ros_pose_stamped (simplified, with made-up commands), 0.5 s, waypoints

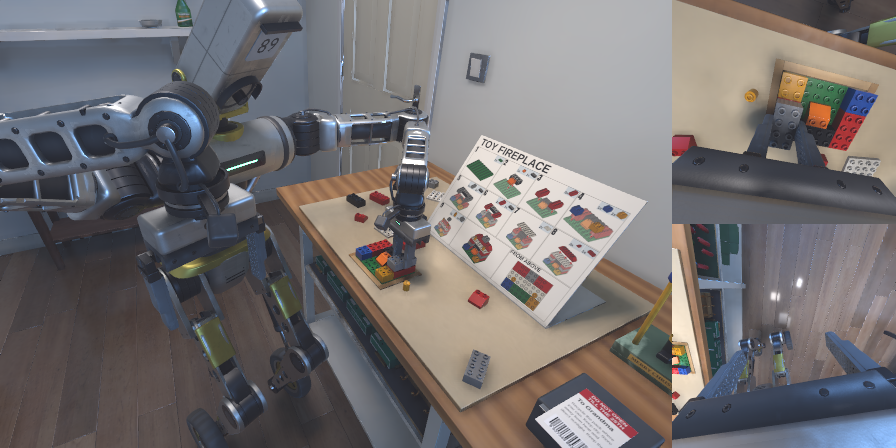R 402 -233 283, 0 0 -100, 0 -100 0, 110. L 368 243 59, 0 0 -100, -94 33 0, 31. Base. Camera 741 -378 588, -59 62 -52, 72 69 1
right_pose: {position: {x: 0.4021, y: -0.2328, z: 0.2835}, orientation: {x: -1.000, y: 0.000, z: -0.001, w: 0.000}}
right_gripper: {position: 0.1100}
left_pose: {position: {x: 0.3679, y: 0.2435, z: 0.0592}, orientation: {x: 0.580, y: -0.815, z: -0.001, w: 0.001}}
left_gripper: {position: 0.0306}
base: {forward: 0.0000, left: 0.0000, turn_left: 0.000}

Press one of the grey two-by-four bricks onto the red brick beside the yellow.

right_pose: {position: {x: 0.4028, y: -0.2326, z: 0.2830}, orientation: {x: -1.000, y: 0.000, z: 0.000, w: 0.000}}
left_pose: {position: {x: 0.3674, y: 0.2429, z: 0.0473}, orientation: {x: 0.580, y: -0.815, z: 0.001, w: 0.000}}
left_gripper: {position: 0.0176}
